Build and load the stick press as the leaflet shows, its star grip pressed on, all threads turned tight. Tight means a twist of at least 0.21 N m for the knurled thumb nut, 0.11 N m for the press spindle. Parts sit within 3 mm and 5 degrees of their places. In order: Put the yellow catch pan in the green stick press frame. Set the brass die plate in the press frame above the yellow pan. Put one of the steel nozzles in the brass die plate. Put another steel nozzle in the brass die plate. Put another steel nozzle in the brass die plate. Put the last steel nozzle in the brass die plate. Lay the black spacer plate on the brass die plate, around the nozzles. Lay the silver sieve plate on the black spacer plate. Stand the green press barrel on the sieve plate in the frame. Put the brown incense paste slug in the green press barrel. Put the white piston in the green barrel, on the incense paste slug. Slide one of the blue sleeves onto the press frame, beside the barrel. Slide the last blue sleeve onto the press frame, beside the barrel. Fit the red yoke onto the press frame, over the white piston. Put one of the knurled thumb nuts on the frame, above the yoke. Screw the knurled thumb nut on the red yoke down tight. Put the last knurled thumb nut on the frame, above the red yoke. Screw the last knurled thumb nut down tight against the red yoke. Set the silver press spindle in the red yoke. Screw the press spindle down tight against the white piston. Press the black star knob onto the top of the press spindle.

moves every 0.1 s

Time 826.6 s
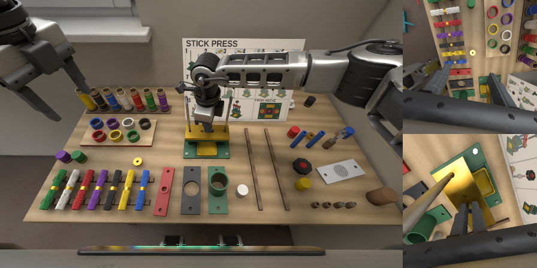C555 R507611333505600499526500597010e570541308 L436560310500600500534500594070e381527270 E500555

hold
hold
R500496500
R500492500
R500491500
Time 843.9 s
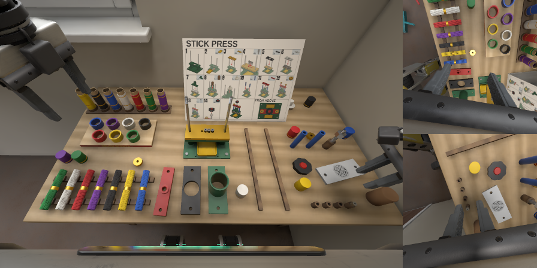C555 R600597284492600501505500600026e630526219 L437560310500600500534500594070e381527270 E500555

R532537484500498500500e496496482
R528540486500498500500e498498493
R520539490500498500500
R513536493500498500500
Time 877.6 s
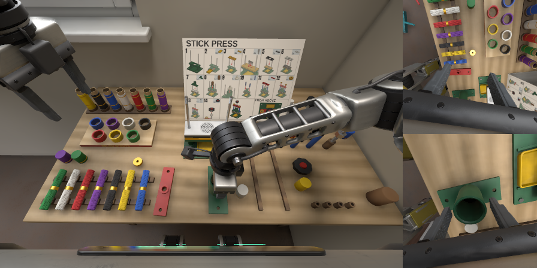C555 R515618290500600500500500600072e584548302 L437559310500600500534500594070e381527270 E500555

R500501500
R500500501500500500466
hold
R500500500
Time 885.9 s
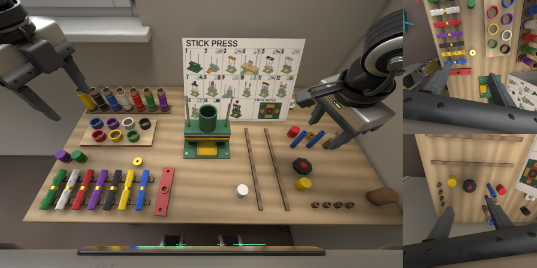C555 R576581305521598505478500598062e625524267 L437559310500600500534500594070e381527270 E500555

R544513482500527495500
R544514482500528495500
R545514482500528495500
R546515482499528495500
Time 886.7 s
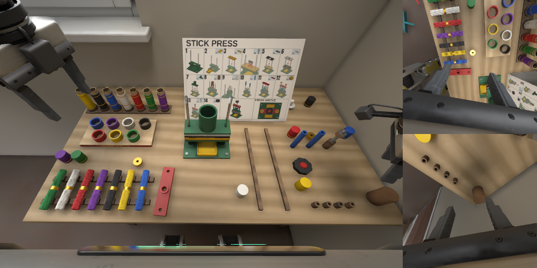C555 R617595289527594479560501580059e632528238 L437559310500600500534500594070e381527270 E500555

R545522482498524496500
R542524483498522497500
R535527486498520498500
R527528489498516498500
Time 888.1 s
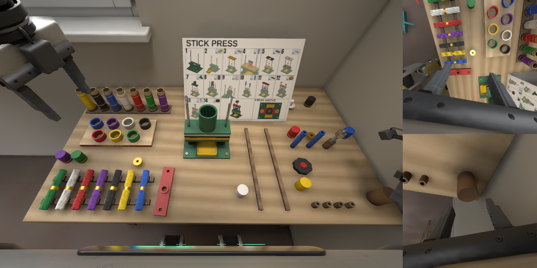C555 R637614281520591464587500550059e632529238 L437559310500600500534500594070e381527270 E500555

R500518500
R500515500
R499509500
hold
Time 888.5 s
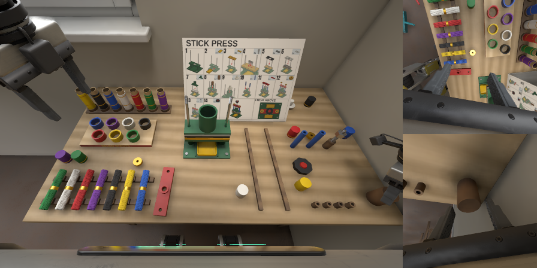C555 R637620281520591464587500550059e632530241 L437559310500600500534500594070e381527270 E500555

hold
R500500500500500500480
hold
hold
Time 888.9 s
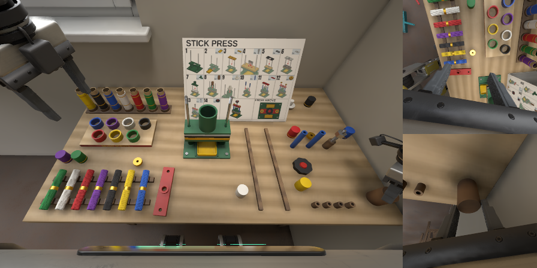C555 R637621281520591464587500550042e632530241 L437559310500600500534500594070e381527270 E500555

hold
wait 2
R499490500
R495479500
R482472499
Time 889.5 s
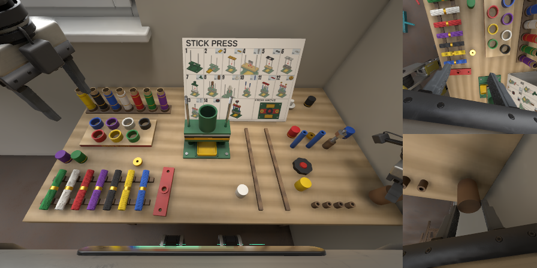C555 R636616281520591464587500550042e632530239 L436559310500600500534500594070e381527270 E500555

R468471499
R458473499500500500500
R453477500
R450480501
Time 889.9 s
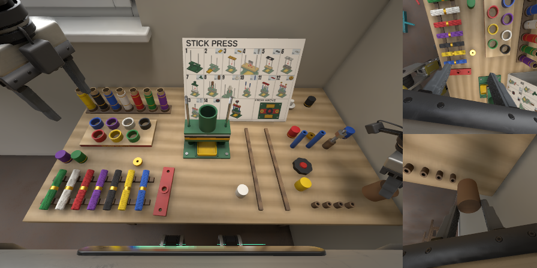C555 R618604281521591465587499550042e632529237 L437559310500600500534500594070e381527270 E500555

R449482502
R449484504
R449484506
R449484508
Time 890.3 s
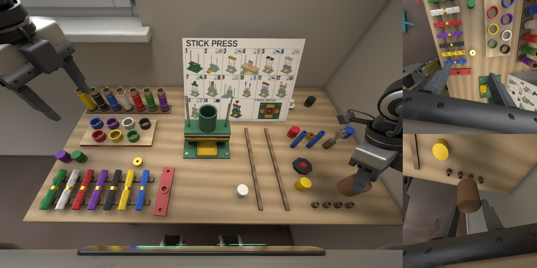C555 R596597283521591465587500550042e631530249 L437559310500600500534500594070e381527270 E500555

R450485509
R450485511
R450484514
R452484516
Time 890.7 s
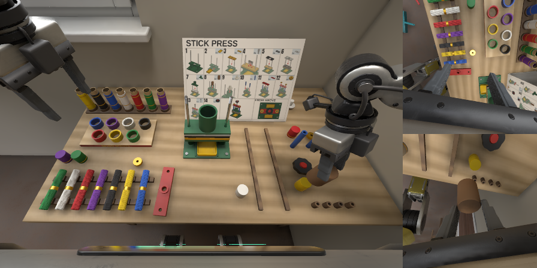C555 R573590287521591465587500550042e623532270 L437559310500600500534500594070e381527270 E500555

R453484518
R453484520e465469546 Le500500501
R453484522e463465542
R455484525e462483535
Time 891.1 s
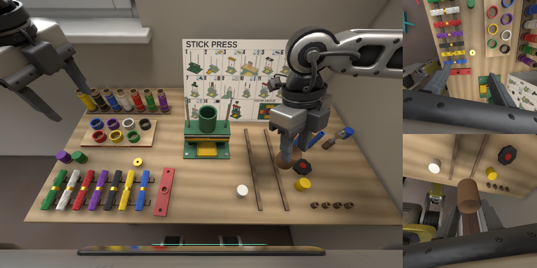C555 R552583296521591465587499550042e608524290 L437560310500600500534500594070e381528271 E500555

R456485526e459492531
R458484529e458490527
R458484530e458484522
R459485531e457483518
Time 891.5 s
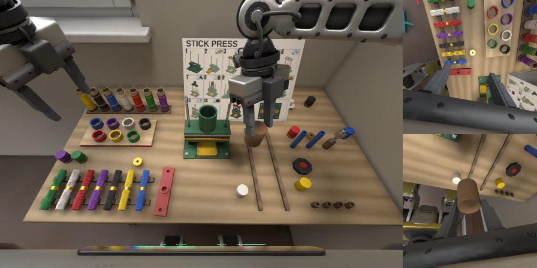C555 R533576309520591464587500550042e589519302 L437559310500600500534500594070e381528271 E500555

R461486532e453483515
R462487534e453485511
R463489535e451492509
R467495532
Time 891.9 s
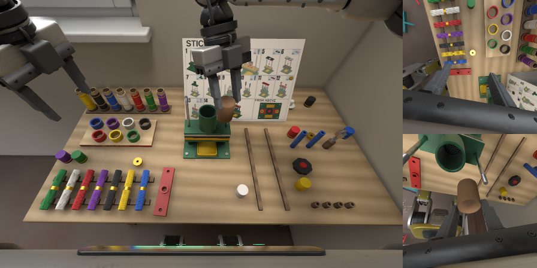C555 R515570323520591464587500550042e567514308 L437559310500600500534500594070e381528271 E500555

R473501526
R484508517
R493512509
R498509504
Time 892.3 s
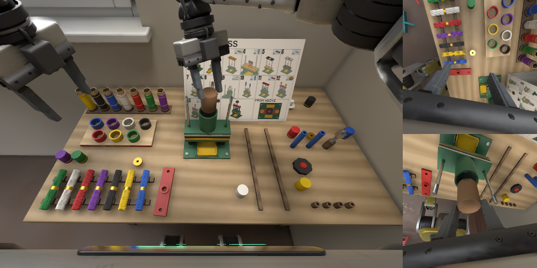C555 R507572331520591465587500550042e555516309 L437560310500600500534500594070e381528271 E500555

hold
hold
R501500500
hold
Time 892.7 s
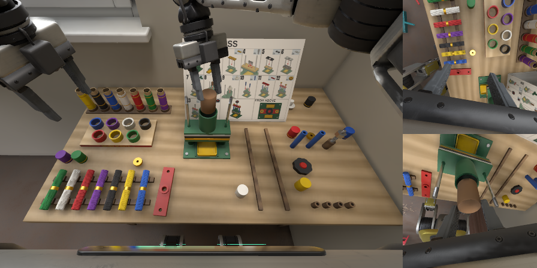C555 R507573332520591465587500550042e554517309 L437560310500600500534500594070e381528271 E500555

hold
R500505500
R501510500500500501500
R501512500
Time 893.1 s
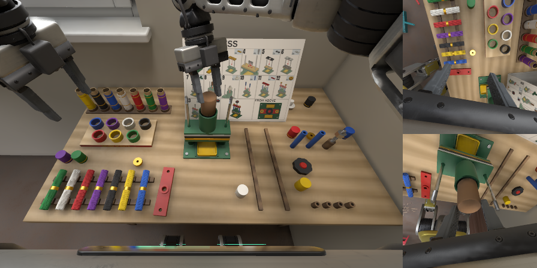C555 R507576332520592465587501550042e555518309 L437560310500600500534500594070e381528271 E500555

R500512500
R500513500
R500513500
R500512500
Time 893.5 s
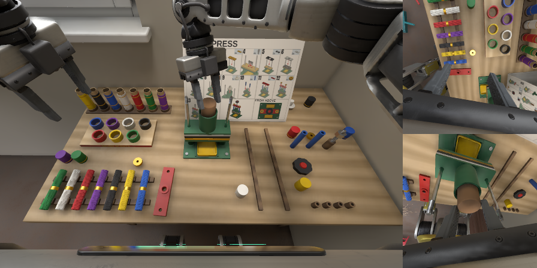C555 R507582332519591465587501550042e555521309 L437560310500600500534500594070e381528271 E500555

R500512500
R500512500
R500511500
R500506500
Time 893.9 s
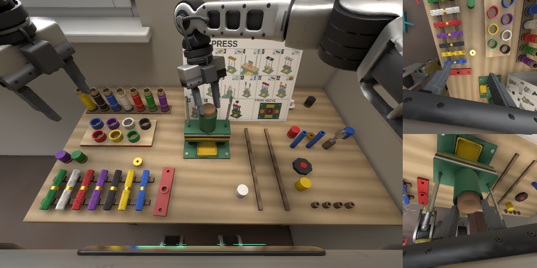C555 R507587331520591465587501550042e555524310 L437560310500600500534500594070e381528271 E500555

hold
hold
R500500500500500500512
hold
hold
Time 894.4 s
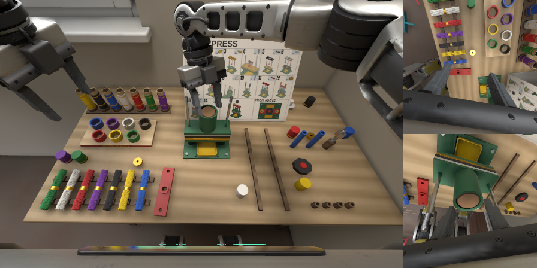C555 R507587332520592465587501550054e555524310 L437560310500600500534500594070e381528271 E500555

hold
R500498500
R502492502501500501500
R506486505503501501497
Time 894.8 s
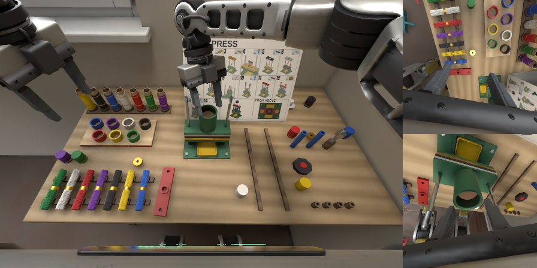C555 R508585332519592465587501550054e555523310 L437560310500600500534500594070e381528271 E500555

R516489512505502503500
R527495521508502505496
R536502528511503506500
R541505530513504507496
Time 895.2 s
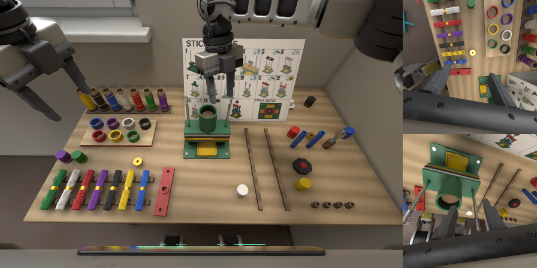C555 R518583340512596476588501547047e568520309 L437560310500600500534500594070e381528270 E500555

R544507530515504507500
R545507529517504507495
R545506527517504508500
R546505525517504508495
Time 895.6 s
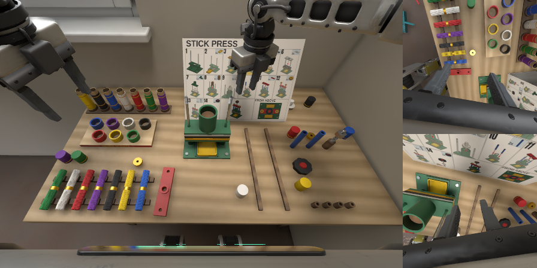C555 R538586353499600500591501541038e589520303 L437560310500600500534500594070e381528270 E500555

R547504524518504507500e544501474
R548502522519504507496
R549500520518504507500
R549500518518504507495
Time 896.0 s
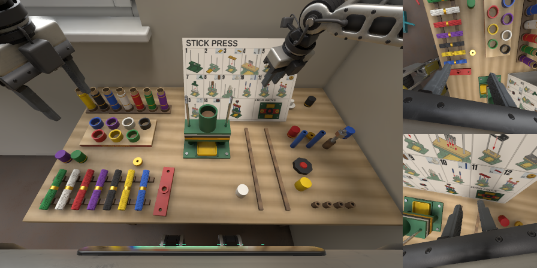C555 R560586363489595528593500536029e607522290 L437559310500600500534500594070e381527271 E500555

R550499517518504506500
R551499515517504505496
R551499513517504505500
R550500512516504505500
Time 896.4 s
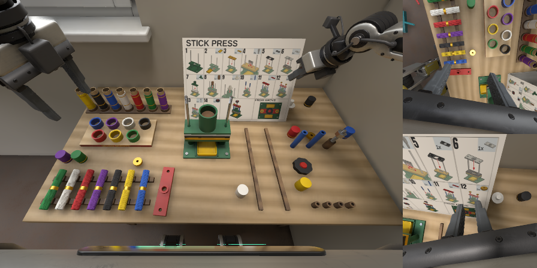C555 R582586370484583553595500530020e620527276 L437559310500600500534500594070e381527271 E500555

R546505510513503504500
R538510508511503503497e508506485
R524513505508502502500
R511513502505501501500
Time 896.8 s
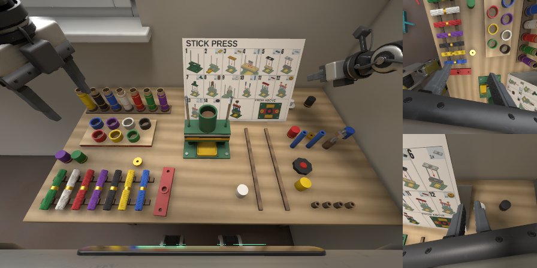C555 R598590374482572567597500526017e624530269 L437559310500600500534500594070e381528271 E500555

R504509500
R501503500
hold
hold
hold
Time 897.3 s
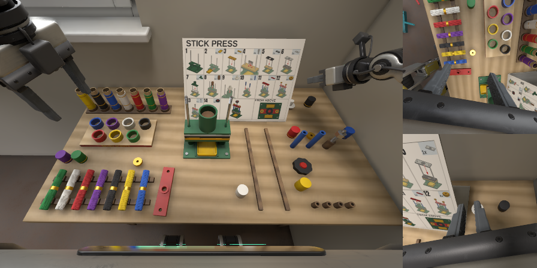C555 R600592374482571568597500526017e624531269 L437559310500600500534500594070e381528271 E500555

R499507504
R499515507500500500503
R500519509
R501519510500500500506
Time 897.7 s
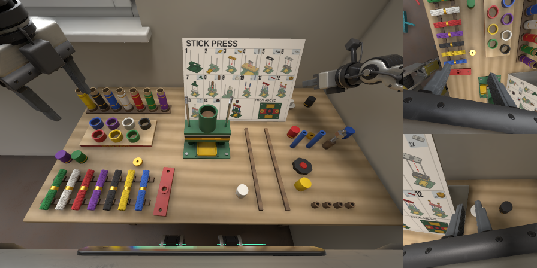C555 R599599377482571568597500526023e622534272 L437559310500600500534500594070e381528271 E500555

R500519509
R500519508500500500505
R500519508
R501520507501500500505
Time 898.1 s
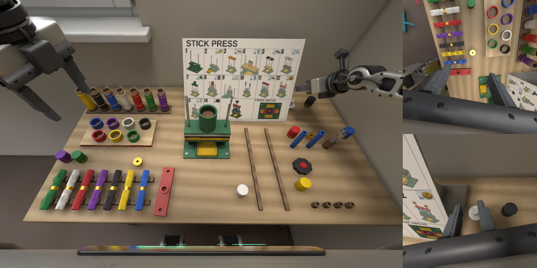C555 R599607381482571568597500526033e618538277 L437559310500600500534500594070e381528271 E500555

R500520507
R500520507
R500518506
R501516504
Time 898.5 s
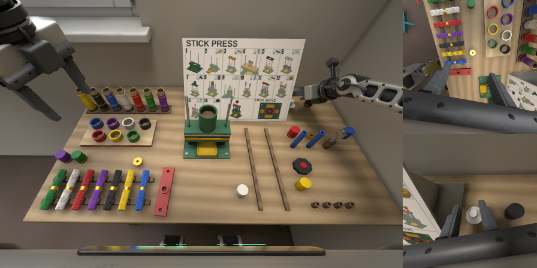C555 R599616383482570568597500526033e614545281 L437559310500600500534500594070e381528271 E500555

R500509502
R500503500
hold
hold
R500509500
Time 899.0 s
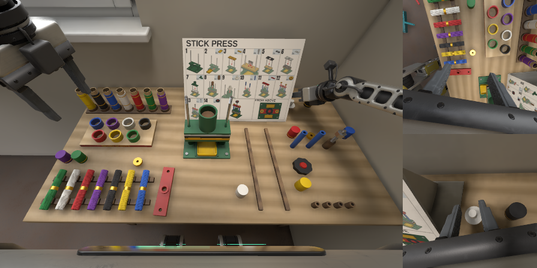C555 R599617384482570569597500526033e613547281 L437559310500600500534500594070e381528271 E500555

R500517500
R500520500
R500516500
R500510499
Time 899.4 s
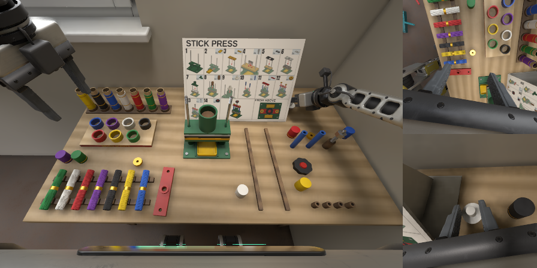C555 R599625384482571568597500526033e610552282 L437559310500600500534500594070e381528271 E500555

hold
hold
R500500501500500500478
hold
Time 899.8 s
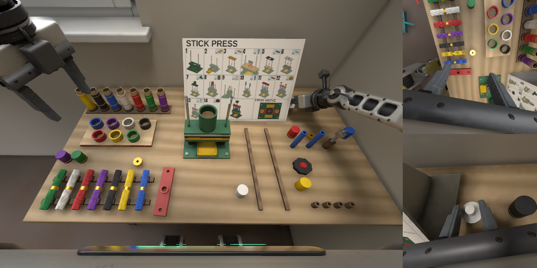C555 R599626384482570569597500526032e609553282 L437559310500600500534500594070e381528271 E500555

hold
hold
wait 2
R500493499
R500485499
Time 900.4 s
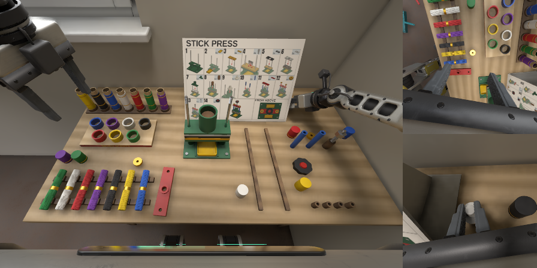C555 R599625383482571569597500526017e610552282 L437559310500600500534500594070e381528270 E500555

R500479500
R500479500
R500479498
R500480495
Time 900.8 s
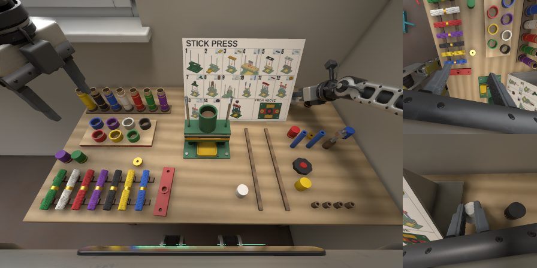C555 R600616383482570569597500526017e614545281 L437559310500600500534500594070e381528271 E500555

R500480494
R499480494e509482493
R500480493
R500480493
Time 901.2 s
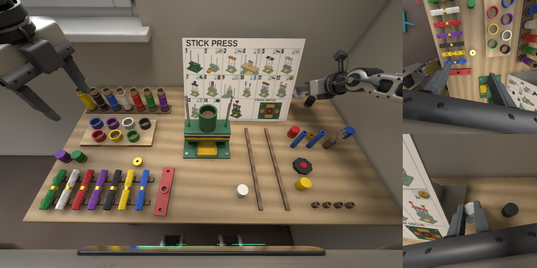C555 R600606380482570569597500526017e618538277 L437559310500600500534501594070e381527271 E500555

R500481492
R499480492
R500481491
R500482491
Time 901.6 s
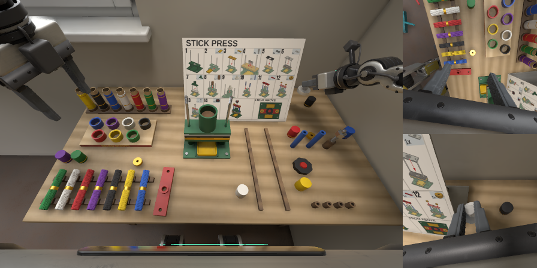C555 R600598377482570569597500526017e622533273 L437559310500600500534500594070e381527271 E500555

R500484492
R500486493
R500492496
hold
